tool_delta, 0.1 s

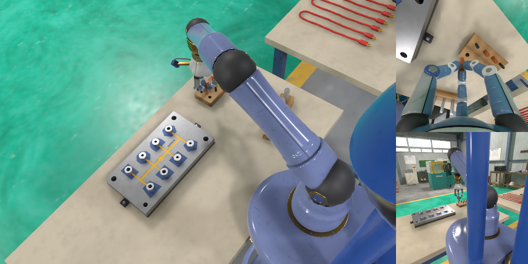R -77 1004 837, 0 100 0, 55 0 83, 6, tips 0 -11 146, 9 5 146, -10 6 146. Base. Camera 1965, -9 84 54, 99 10 0

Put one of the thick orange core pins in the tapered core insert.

R494444490500500494494t500514492i481489487m518490488 B500500500
